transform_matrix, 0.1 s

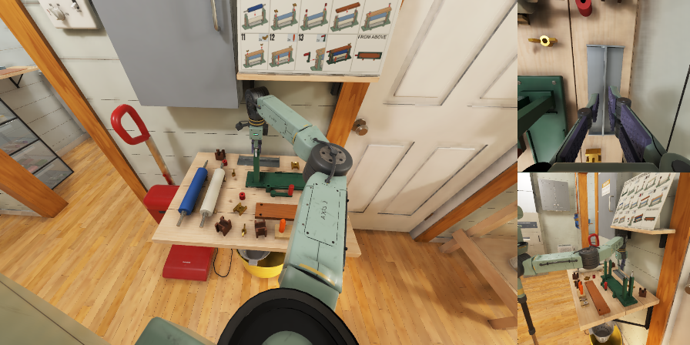R 830 273 63, 4 4 -100, 95 30 5, 15. Base. Head 21 43. Camera 233 30 540, 68 26 -69, 36 -93 0
matrix: -0.302 0.953 0.038 0.830 0.953 0.300 0.042 0.273 0.029 0.049 -0.998 0.063; gripper: 0.015
base: 0.000 0.000 0.000
head: 0.369 0.758

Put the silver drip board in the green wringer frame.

matrix: -0.276 0.961 0.013 0.835 0.961 0.276 0.013 0.266 0.009 0.016 -1.000 0.064
head: 0.367 0.756
